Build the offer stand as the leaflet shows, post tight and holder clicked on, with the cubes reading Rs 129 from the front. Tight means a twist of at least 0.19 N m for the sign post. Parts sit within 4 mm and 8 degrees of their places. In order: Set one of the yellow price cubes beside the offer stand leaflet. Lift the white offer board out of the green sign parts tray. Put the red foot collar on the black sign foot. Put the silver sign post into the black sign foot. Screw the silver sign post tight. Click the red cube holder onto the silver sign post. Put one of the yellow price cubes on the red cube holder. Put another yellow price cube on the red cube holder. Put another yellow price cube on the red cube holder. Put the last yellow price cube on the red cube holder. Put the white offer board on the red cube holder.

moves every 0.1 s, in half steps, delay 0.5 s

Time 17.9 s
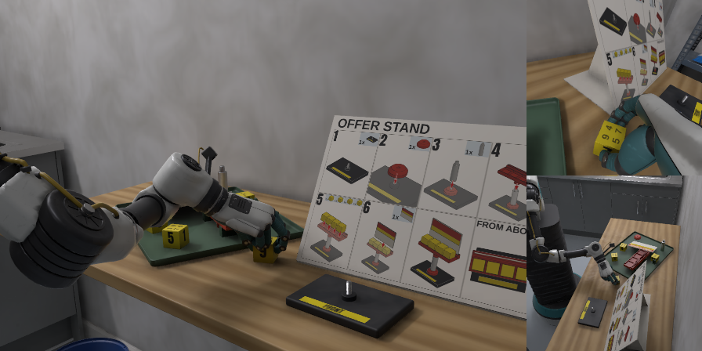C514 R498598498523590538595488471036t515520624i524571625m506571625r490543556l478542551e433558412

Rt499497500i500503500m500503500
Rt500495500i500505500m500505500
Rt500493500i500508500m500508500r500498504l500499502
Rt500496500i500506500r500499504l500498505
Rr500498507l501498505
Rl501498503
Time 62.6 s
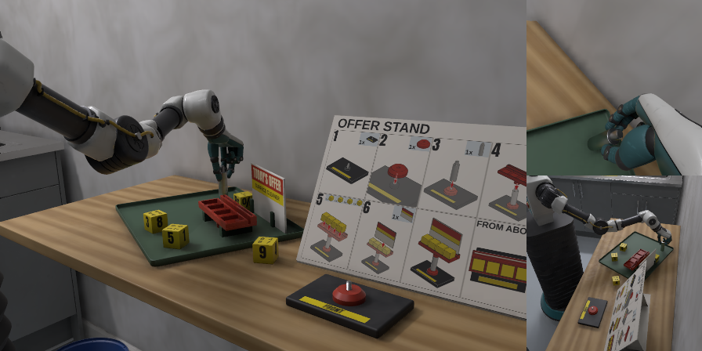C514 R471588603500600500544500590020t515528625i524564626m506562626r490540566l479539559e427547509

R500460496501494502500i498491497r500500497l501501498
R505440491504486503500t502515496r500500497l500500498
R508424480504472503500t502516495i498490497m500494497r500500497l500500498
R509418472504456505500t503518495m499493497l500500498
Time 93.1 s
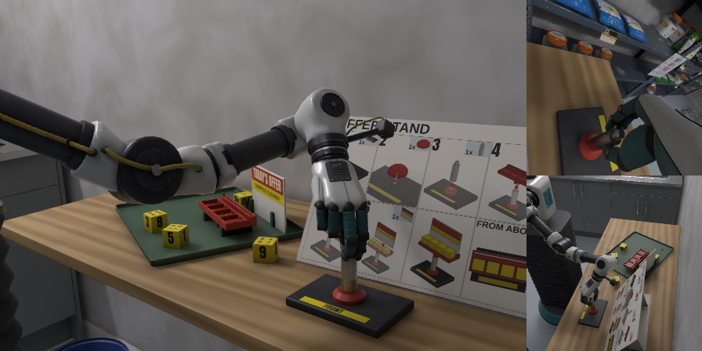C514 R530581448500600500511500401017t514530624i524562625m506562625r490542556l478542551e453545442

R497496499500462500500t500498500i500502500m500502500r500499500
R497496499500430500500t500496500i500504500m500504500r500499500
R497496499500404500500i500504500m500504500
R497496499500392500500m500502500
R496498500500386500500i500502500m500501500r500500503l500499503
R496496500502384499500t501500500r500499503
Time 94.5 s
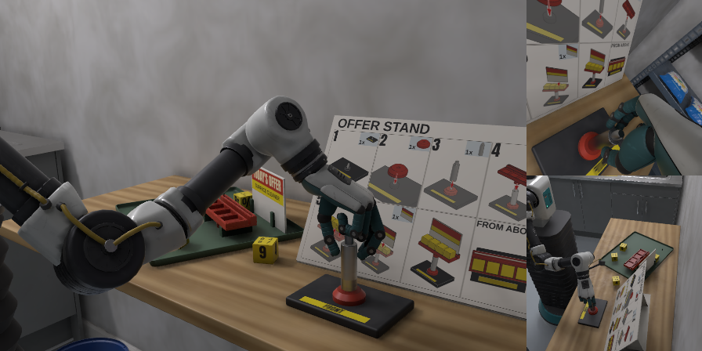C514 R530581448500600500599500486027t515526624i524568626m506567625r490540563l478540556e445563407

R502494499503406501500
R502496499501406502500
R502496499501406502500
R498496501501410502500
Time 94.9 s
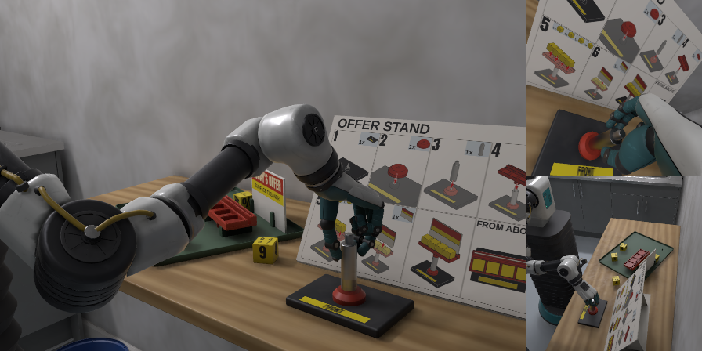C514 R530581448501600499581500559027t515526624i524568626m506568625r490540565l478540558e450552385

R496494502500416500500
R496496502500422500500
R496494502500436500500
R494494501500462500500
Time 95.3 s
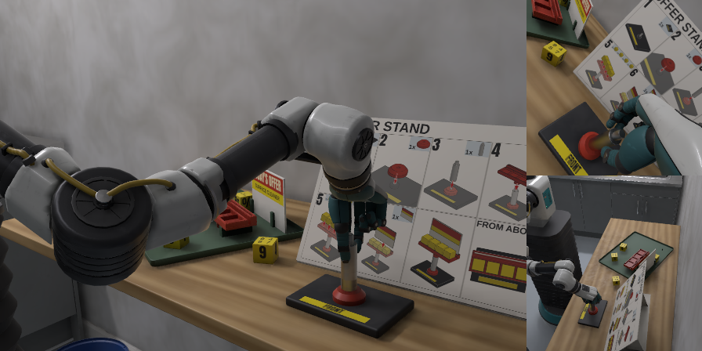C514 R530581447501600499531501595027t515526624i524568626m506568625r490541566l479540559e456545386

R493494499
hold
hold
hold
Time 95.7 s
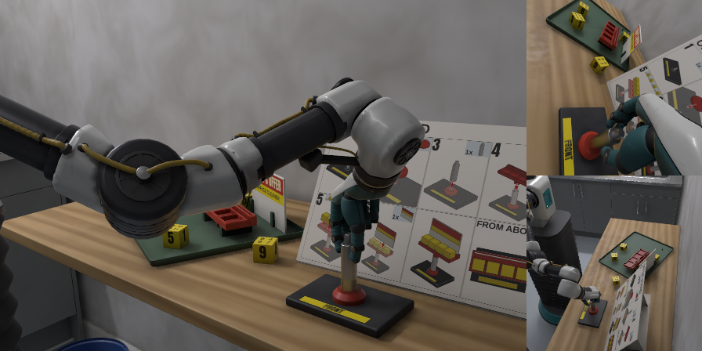C514 R531581448500600500475500597027t515526624i524568626m506568625r490541566l479540559e463539404

hold
Rt500505500i500494500m500495500
R496498500500506500500
R497498499499528498500i499493499m500495500
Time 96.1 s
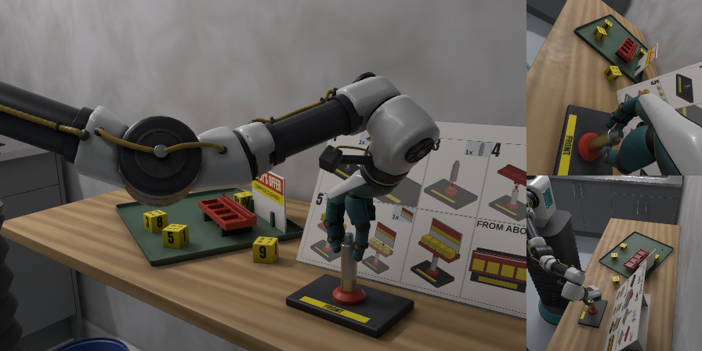C514 R530580448500600500459500591027t515526624i524568626m506568625r490541566l479540559e466535412

R496496497499554498500t500499500i499498500m500495500
R495496498500570500500t500501500i499497500m500499500
R496496497500580500500t501509498i499494499m500497499r500500499
R497498499500588500500t502516496i499491497m499494497r500500497l500500497
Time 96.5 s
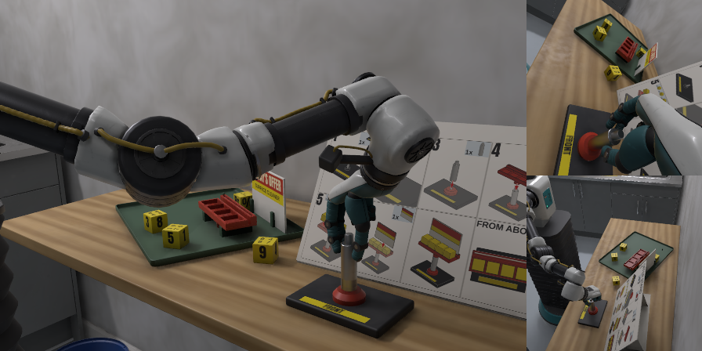C514 R530581448500600500460500591022t515528624i524565626m506565625r490541566l479540559e466535412

R497498499502594499500t502518494i499490496m499491496
R496496500502594499500t502517495r500500497
R496496502502594499500t503517495i498489497m500491497r500500497l501501498
R496496502502598499500m500491496l501501498
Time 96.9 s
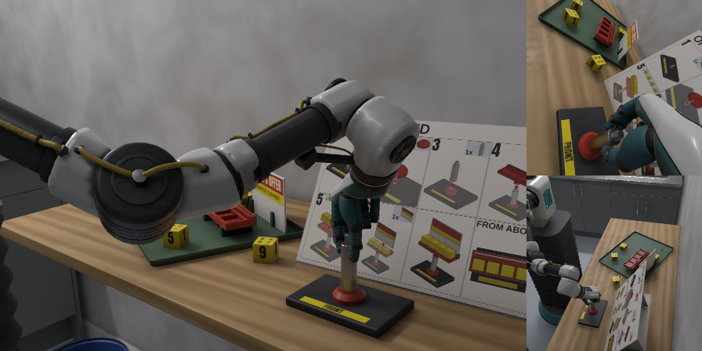C514 R530581448500600499492501600020t514528625i524563626m507563626r490541566l479540559e462541400

R496496502501602497500r500500497l500501498
R496496502499608498500
R498496501500614500500r500501497l500500498
R498496501500618500500
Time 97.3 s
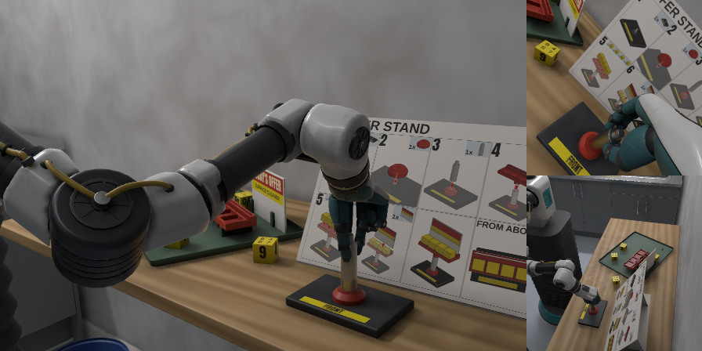C514 R530581448500600499551501586017t514531624i525562626m506563625r490540562l479540556e455545384

R498496501500618500500r500501498l500501498
R498496501498616501500
R498496501498618501500r499501499
R498496501498616501500
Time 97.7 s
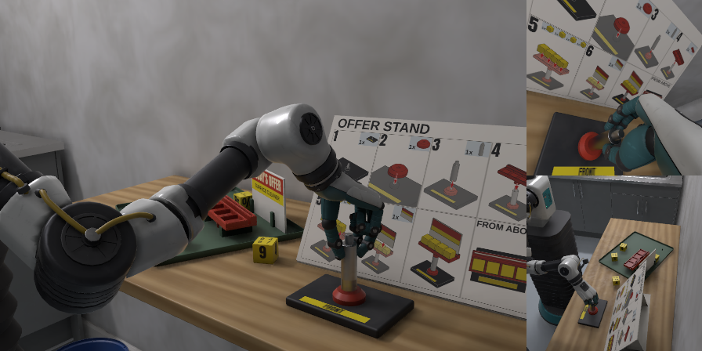C514 R530581448500600500593500536017t514530624i525562626m506562625r490540559l479541554e448555387

R498496501498618501500
R498496501498612501500
R496496502498608501500t505518495m500492497r500501499l500500499
R496494502498588501500
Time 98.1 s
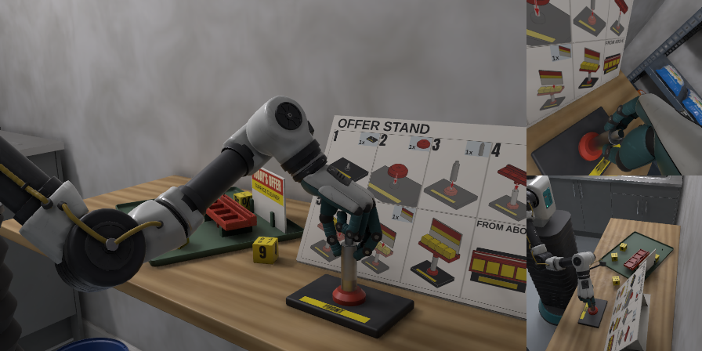C514 R530581448500600501592500461017t514530624i525561626m506562625r490542557l478542552e445563412

R496494500499552503500
hold
Rt506519494
hold
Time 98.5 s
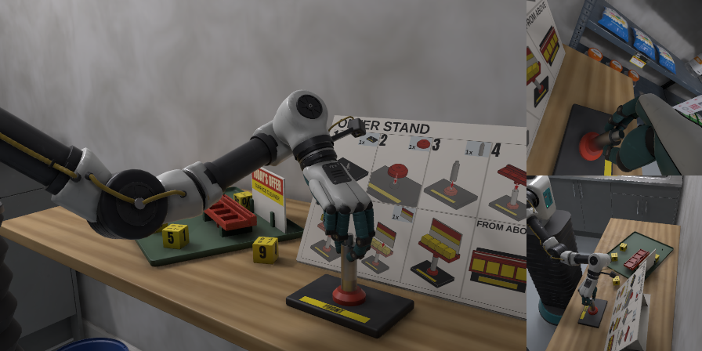C514 R530581448501600500541500409017t513529624i525560626m506562625r490542557l478542551e449555433

Rt505515496i498492497m499493497
R498496501500498500500t501506499i499497499m500497499
R498496501500494500500t499499500i500501500m500501500
R498496501500466500500t500497500i500503500m501503500
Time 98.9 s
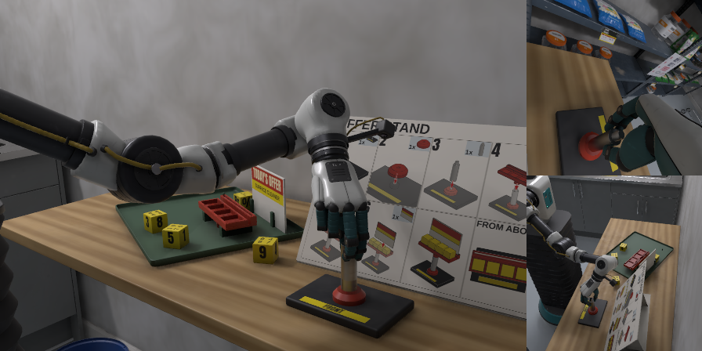C514 R530581448500600500511500401017t513529624i525561626m507562625r490543556l478542551e453544442

R498496501500432500500t500495500i500505500m500505500
R496498500500406500500t501495500i499507500m500505500r500499502l500499501
R495498498500392500500t501499500i499505500r500498506l501498505
R495498498500386500500i499502500m500501500r500499505l501498504
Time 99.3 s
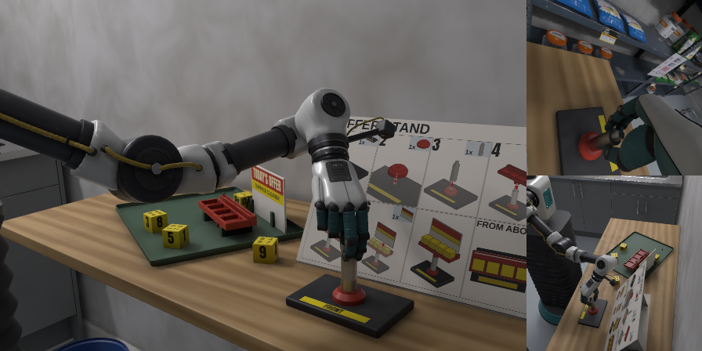C514 R530581448500600500511500401018t514529625i525561626m506562625r490543556l478542551e454544442

R497496499500384500500r500499503l501499506
R496496502500384500500r500498503
R496496502500384500500r500498503l500500504
R496496500502382499500r500499503l500500502
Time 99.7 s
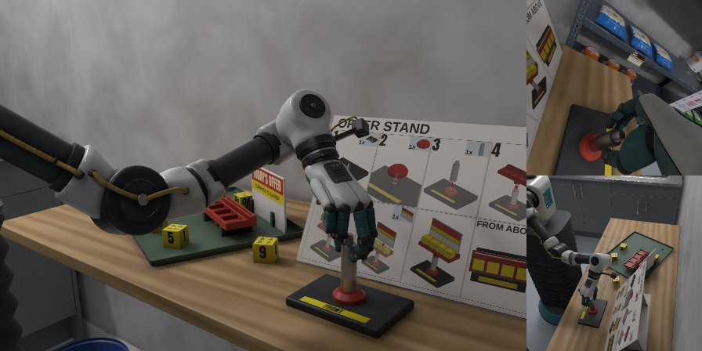C514 R530581448500600500553500415029t514524625i524568626m506568626r490542557l478541551e449554435

R497496499503384501500
R497496499503386501500r500501501
R498496501501392502500r500501501
R498496501503396501500r500501501
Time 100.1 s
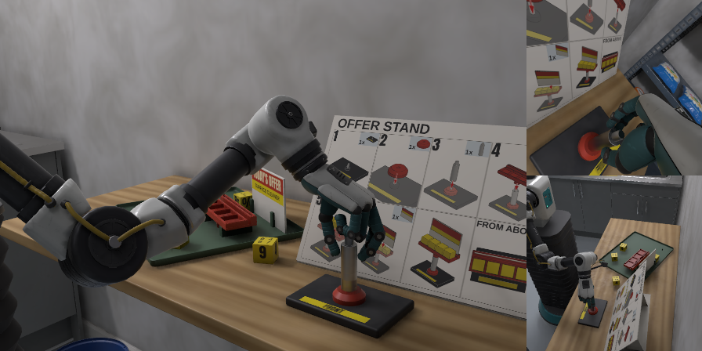C514 R530581448500600499597500476028t514525625i524569626m506568626r490540563l479539558e445563415

R498496501503402501500
R500494500503404501500
R502494499501408502500
R502494499501406502500
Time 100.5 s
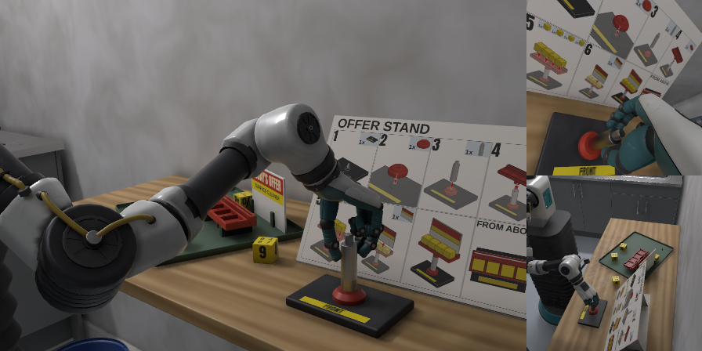C514 R530581448501600499587500550028t514525625i524569626m506568626r490540565l478539559e448556389

R498496501501408502500
R496496502501416502500
R496496502500424500500
R496496500500434500500
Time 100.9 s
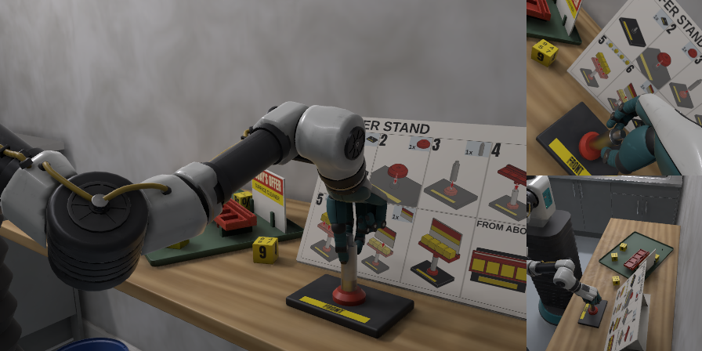C514 R530581448501600499539501592028t514525625i524569626m506568626r490540566l478539559e454546383

R494494501500458500500
R494494501499482498500
hold
hold
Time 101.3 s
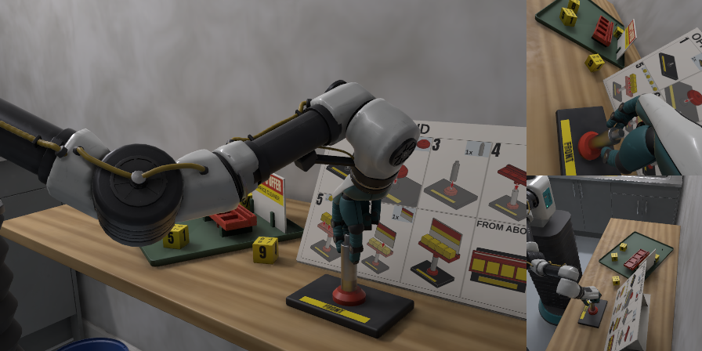C514 R531581448500600500483500598028t514525625i524569626m506568626r490540566l478539559e461542399

hold
hold
R496496500500502500500t501506500i500493500m500495500
R495496498500508500500
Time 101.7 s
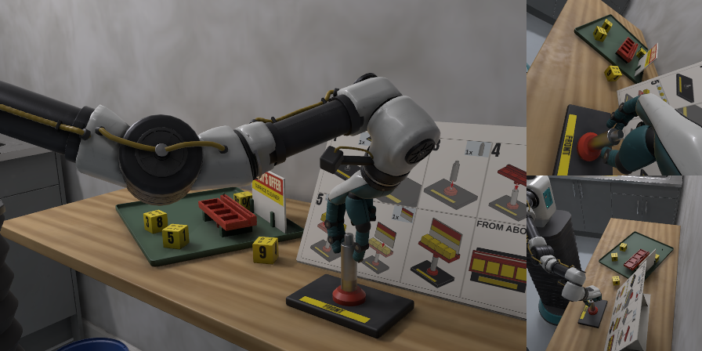C514 R530581448500600500459500591028t514525625i524569626m506568625r490540566l478539559e466535412

R496496497500530500500t500505500i500492499m500494500
R496496497500552500500t500500499i500497499m500494500
R495496498500568500500t501504499i499495499m500498499
R496496497500578500500t502511497i499492498m500496498r500500498l501500498
R496496497500590500500t503518495i498490497m499493496r500500497
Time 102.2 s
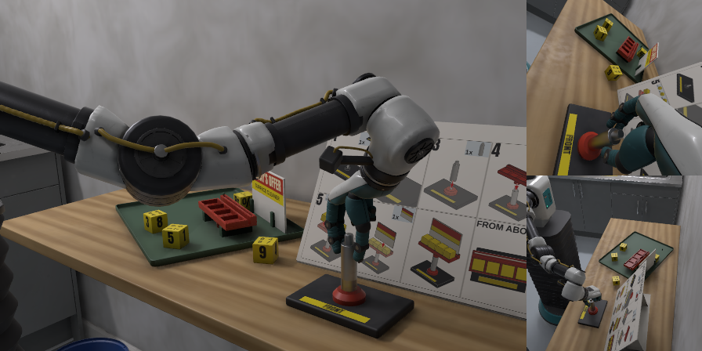C514 R530581448500600500459500591026t515526625i524567626m506567626r490540566l478539559e466535412

R496496500502594499500t503518494i498489496m499492496r500500497l501500497
R496496500502596499500t503517495r500500497
R496496502502594499500r500500497l500500498
R496494502500598500500r500500497l500500498
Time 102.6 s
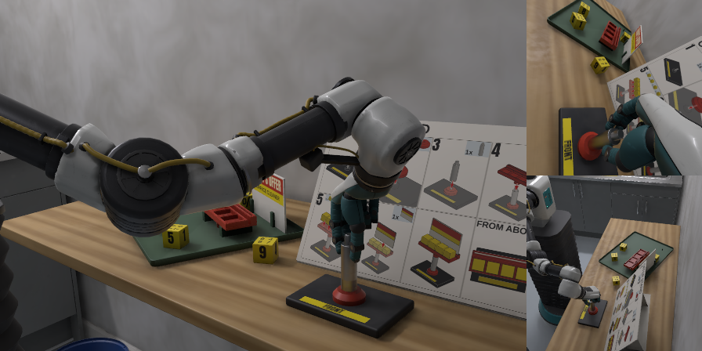C514 R530581448500600499486501599020t514528624i524563626m507562626r490540566l478539559e462541400

R496494502499602498500r500500497l500500498
R496496502499608498500
R498494501499612498500t504517495r500501497l500501498
R498494501499616498500
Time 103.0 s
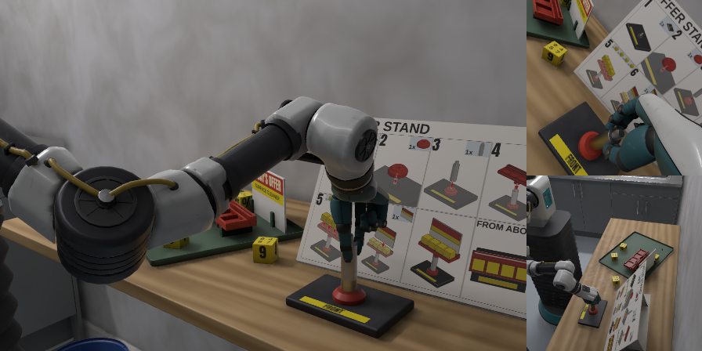C514 R530581448500600499544501590017t514530624i524562626m506562625r490540562l479540556e455545384

R498494501497618499500
R498494501497620499500t504517495r500501499l500501498
R498494501498618501500
R498494501497618499500
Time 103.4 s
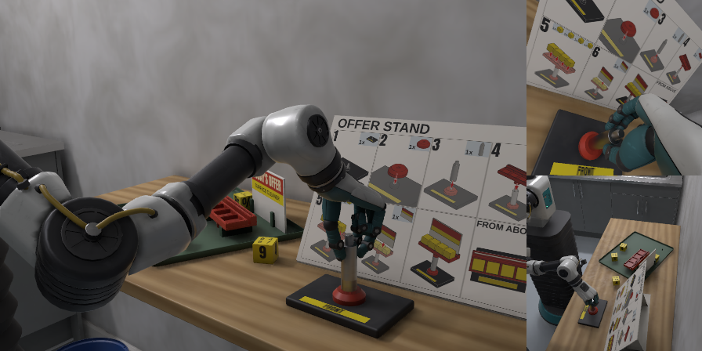C514 R530581448499600500590500544017t513530624i524562626m506562625r490540559l479540554e449555387

R498494501497618499500r499502499
R498494501497612499500
R498494501498604501500
R498494501498586501500
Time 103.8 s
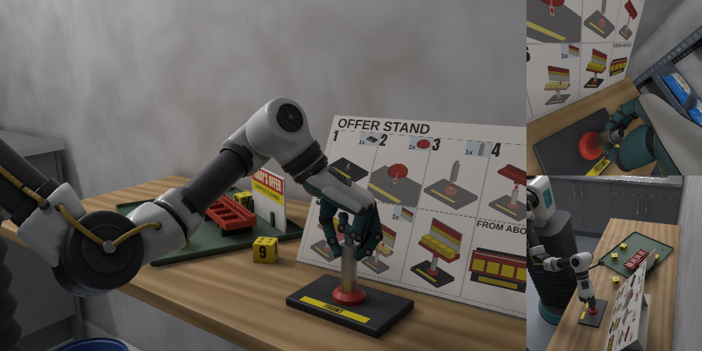C514 R530581448500600501595501470017t514530624i524562626m506562625r490541557l478541552e445563412

R498492501498552501500
hold
hold
Rt506517495i498489497
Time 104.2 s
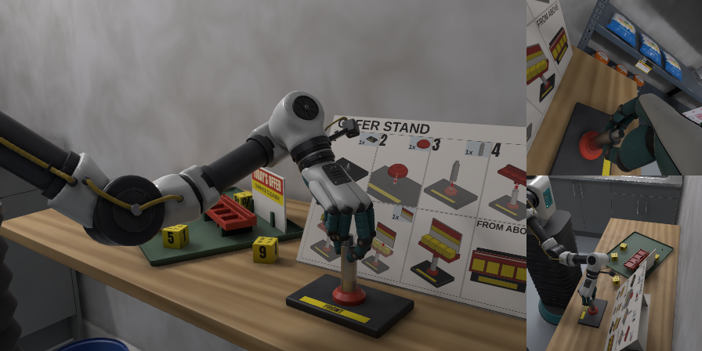C514 R530581448500600501548501412017t514530624i524562626m506562625r490543556l478542551e449555434

R497494499t505515496i498491497m500494498
Rt502506499i499496499m500498499
R498494501500496500500t499499500i500501500m500501500
R498494501500470500500t500497500i500503500m500503500
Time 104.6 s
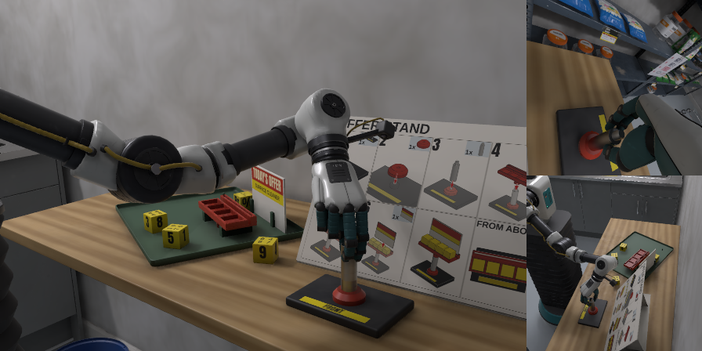C514 R530581448500600500511500401017t513530624i524562626m506562625r490543556l478542551e453544442

R497496499500436500500t500496500i500504500m500504500
R496498497500408500500
R495496498500394500500i500504500r500499501l500500501
R496496500499388498500t501500500i500502500m500501500r500498504l500499504
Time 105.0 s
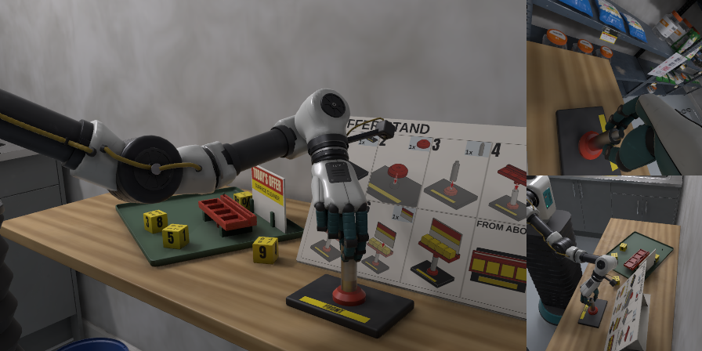C514 R530581448500600500511500401018t514530624i524562626m506562625r490543556l478542551e453544442

R496496500499384498500m500501500r500499503l501497504
R498496501500384500500r500499506l500499504
R498496501500384500500t501500500m501501500l500500503
R498496501503384501500l500500503
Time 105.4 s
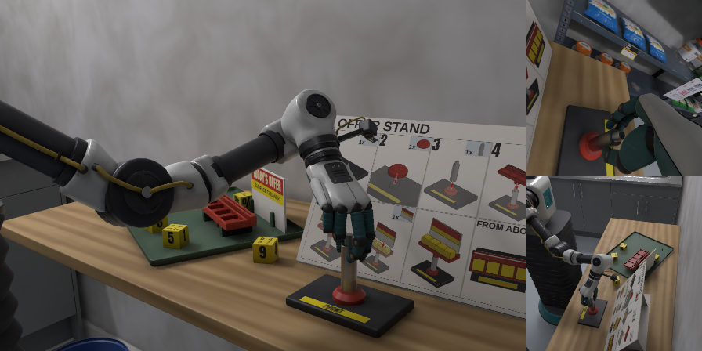C514 R530581448500600500544500410026t513526624i524566626m506566625r490543556l478542551e449553435

R496496500503384501500r500500502
R496494500503386501500r500500502l501500502
R496496500503390501500r500500502
R498496501503394501500
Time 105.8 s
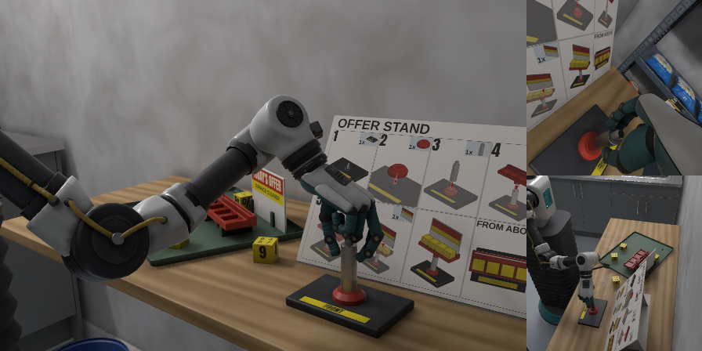C514 R530581448500600499594500465027t514526624i524568626m506567625r490541560l478539555e445563415

R500496500503402501500r500499501l500500501
R503494501503406501500
R502496499501406502500
R502494499501404502500
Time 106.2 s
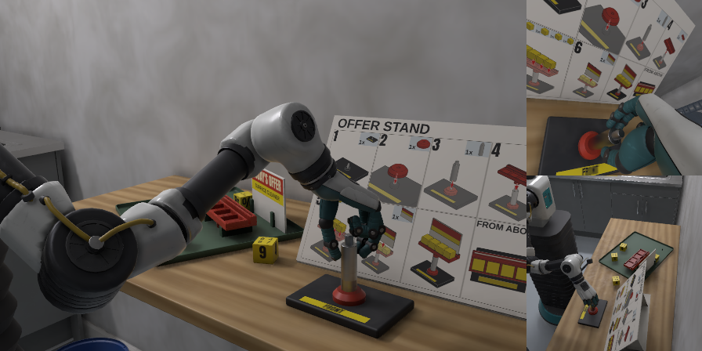C514 R530581448500600499592500539028t515526624i524568626m507568625r490541564l478539558e448556390

R498496501501406502500
R496496502502416499500
R496496502502424499500
R496494500500434500500
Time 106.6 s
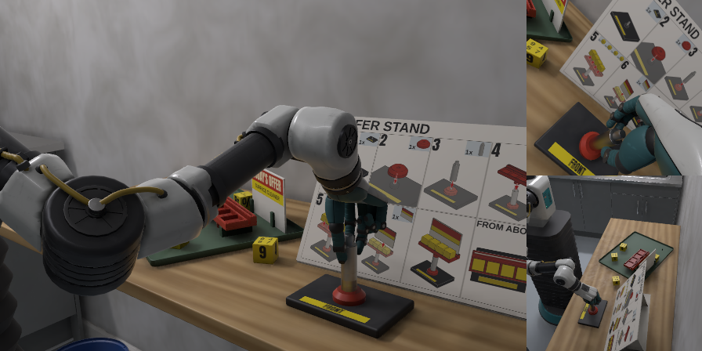C514 R530581448500600499548501588028t515526624i524568626m507568625r490540566l478540559e454546383

R494494501500454500500
R494494501
hold
hold
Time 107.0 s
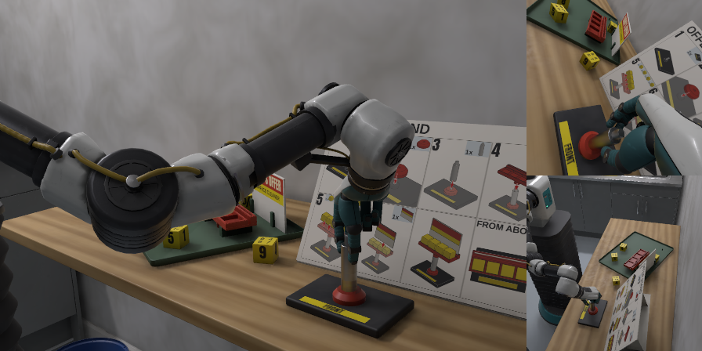C514 R530581448500600500490500599028t515526624i524568626m507568625r490540566l478540559e461542399

hold
hold
hold
R495496498
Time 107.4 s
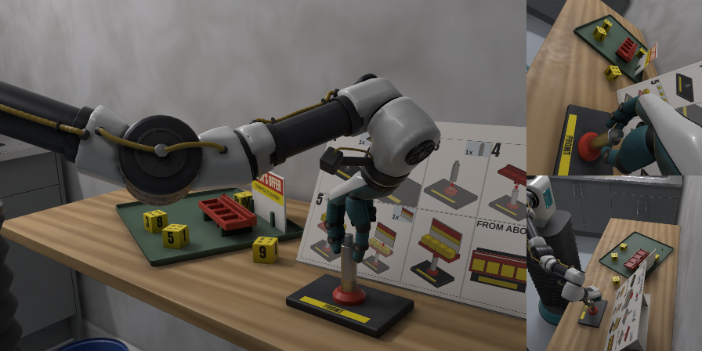C514 R530581448500600501459499591028t515526624i524568626m507568625r490540566l478540559e466535412

hold
hold
hold
R496496500500502500500t500505500i500493499m500495500
R496496500500506500500
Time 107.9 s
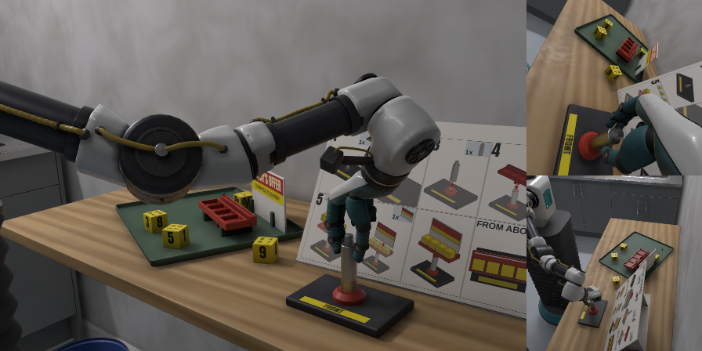C514 R530581448500600500459500591028t515526624i524568626m507568625r490540566l478540559e466535412

R496496500500528500500t500505500i500494500m500495500
R496496497499554498500t500499500i499500500m500495500
R495496498499570498500t501504499i499498499m500498499
R495496498500580500500t502511497i498494498m499496498r500501498l501500498
R497496499500588500500t502517495i499491497m499492496r500500497
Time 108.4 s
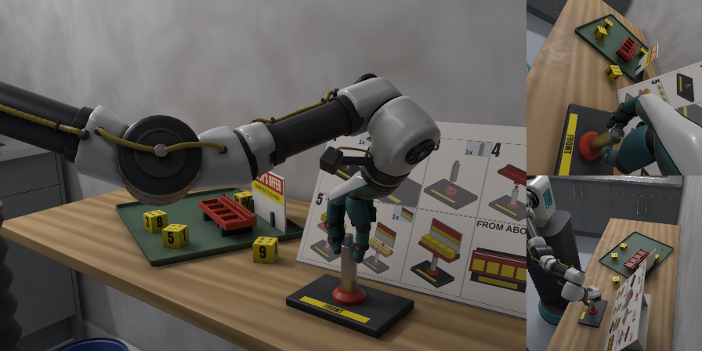C514 R530581448500600500459500591025t515527624i524567626m507567625r490540566l478540559e466535412

R496496500502594499500i499491497r500500497l501500497
R496496502502596499500i498490497m500491496r500500497
R496496502502594499500t502514496i498491498m500493497r500500497l501500498
R496496502500598500500t502515496m500492497r500500497l501500498
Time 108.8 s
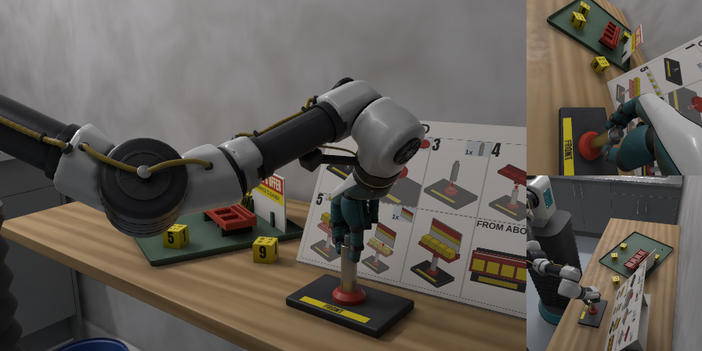C514 R530581448501600499487501599020t515529624i524564626m507563626r490540566l478540559e461542400

R496496502499602498500t502516495r500500497l500500498
R498496501499608498500l500500498
R498496501500614500500i498491497r500501497l500500498
R498496501500616500500
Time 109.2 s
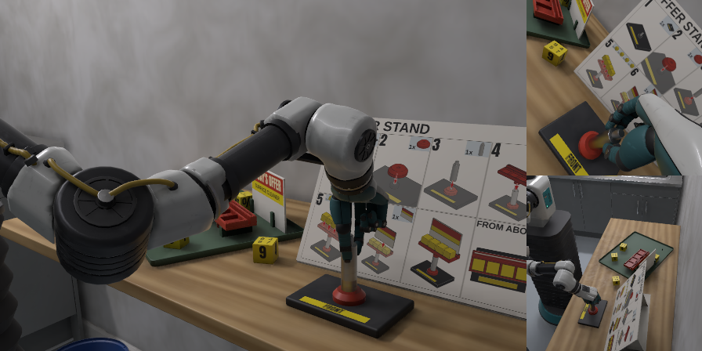C514 R530581447500600499544501590017t514531624i524563625m506563625r490540562l479540556e454546383

R500496500500618500500t503516495l500501498
R498496501497618499500
R497496499496618502500r500501499l500501499
R497496499496616502500
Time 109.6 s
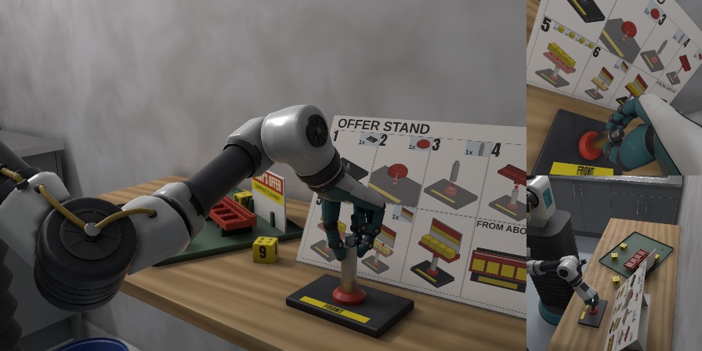C514 R530581448500600500590500544017t514531624i524563626m507563625r490540559l479540554e448555387

R497494499498616501500
R497494499498612501500m499494498r499502499l500501500
R497494499498606501500
R497494499498586501500
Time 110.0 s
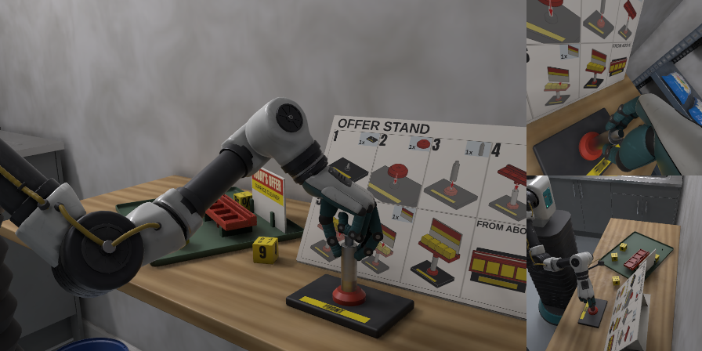C514 R530581448500600501595500469017t514530624i523562625m507562625r490541557l478541552e445563412

R496494500498550501500
hold
hold
hold
